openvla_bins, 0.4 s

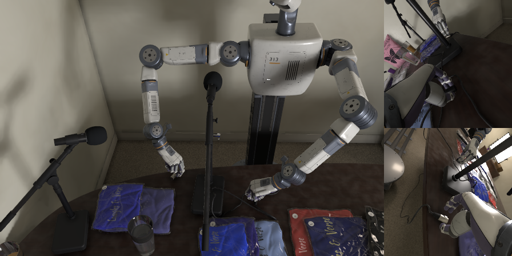R -85 199 1494, -7 82 57, 87 32 -37, 36, tips 15 21 124, 24 72 126, 6 73 126, -10 40 66, -21 39 59. L 271 295 1384, -9 73 68, 99 14 -3, 13, tips 15 -30 124, 24 -58 126, 7 -59 126, -10 -43 56, -22 -42 51. Camera 1189, -4 -74 -67

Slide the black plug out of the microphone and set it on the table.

128 135 131 128 128 128 96 128 128 128 128 128 128 128 128 128 128 128 128 128 128 128 129 134 132 128 128 128 0 128 128 128 128 128 128 128 128 128 128 128 128 128 128 128
